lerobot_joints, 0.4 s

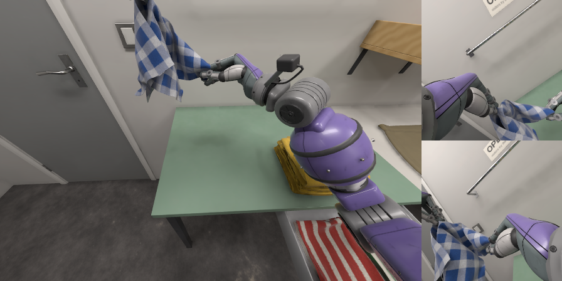R joints 70 29 -28 123 41 -45 84, 548 12 1120, 19 96 -20, 95 -13 27, 0, tips 16 44 124, 21 53 126, 3 45 125, -12 47 122. L joints 154 37 -77 97 76 -95 59, 546 117 1259, 24 1 -97, -97 -3 -24, 0, tips 14 -41 125, 22 -50 125, 5 -50 125, -13 -47 121. Torso joints 366. Base. Head 0 45. Camera 186 0 1248, 71 0 -71, 0 -100 0
{"right_j1.pos": 70.0, "right_j2.pos": 29.2, "right_j3.pos": -27.7, "right_j4.pos": 122.9, "right_j5.pos": 41.1, "right_j6.pos": -45.0, "right_j7.pos": 83.9, "right_grip.pos": 0, "right_thumb_x.pos": 15.8, "right_thumb_y.pos": 43.7, "right_thumb_z.pos": 124.1, "right_index_x.pos": 20.8, "right_index_y.pos": 53.0, "right_index_z.pos": 126.3, "right_middle_x.pos": 3.4, "right_middle_y.pos": 45.1, "right_middle_z.pos": 124.6, "right_ring_x.pos": -12.4, "right_ring_y.pos": 46.7, "right_ring_z.pos": 121.7, "left_j1.pos": 154.3, "left_j2.pos": 37.2, "left_j3.pos": -77.3, "left_j4.pos": 97.5, "left_j5.pos": 75.8, "left_j6.pos": -94.6, "left_j7.pos": 59.2, "left_grip.pos": 0, "left_thumb_x.pos": 13.9, "left_thumb_y.pos": -40.8, "left_thumb_z.pos": 125.1, "left_index_x.pos": 21.6, "left_index_y.pos": -49.5, "left_index_z.pos": 125.4, "left_middle_x.pos": 4.6, "left_middle_y.pos": -50.0, "left_middle_z.pos": 125.2, "left_ring_x.pos": -12.6, "left_ring_y.pos": -47.1, "left_ring_z.pos": 121.5, "t1.pos": 366.5, "forward.pos": 0.0, "left.pos": 0.0, "turn_left.pos": 0.0, "pan.pos": -0.1, "tilt.pos": 44.9}

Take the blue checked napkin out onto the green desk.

{"right_j1.pos": 82.1, "right_j2.pos": 38.5, "right_j3.pos": -31.4, "right_j4.pos": 121.9, "right_j5.pos": 53.4, "right_j6.pos": -50.3, "right_j7.pos": 74.8, "right_grip.pos": 0, "right_thumb_x.pos": 19.9, "right_thumb_y.pos": 77.2, "right_thumb_z.pos": 105.3, "right_index_x.pos": 19.2, "right_index_y.pos": 29.5, "right_index_z.pos": 115.2, "right_middle_x.pos": 5.0, "right_middle_y.pos": 36.5, "right_middle_z.pos": 119.3, "right_ring_x.pos": -12.4, "right_ring_y.pos": 47.4, "right_ring_z.pos": 121.7, "left_j1.pos": 152.9, "left_j2.pos": 39.2, "left_j3.pos": -77.1, "left_j4.pos": 99.8, "left_j5.pos": 76.4, "left_j6.pos": -91.9, "left_j7.pos": 57.5, "left_grip.pos": 0, "left_thumb_x.pos": 19.9, "left_thumb_y.pos": -78.6, "left_thumb_z.pos": 104.9, "left_index_x.pos": 18.3, "left_index_y.pos": -27.0, "left_index_z.pos": 113.8, "left_middle_x.pos": 5.0, "left_middle_y.pos": -39.5, "left_middle_z.pos": 119.9, "left_ring_x.pos": -12.6, "left_ring_y.pos": -47.1, "left_ring_z.pos": 121.5, "t1.pos": 366.3, "forward.pos": 0.0, "left.pos": 0.0, "turn_left.pos": 0.0, "pan.pos": -0.1, "tilt.pos": 44.9}
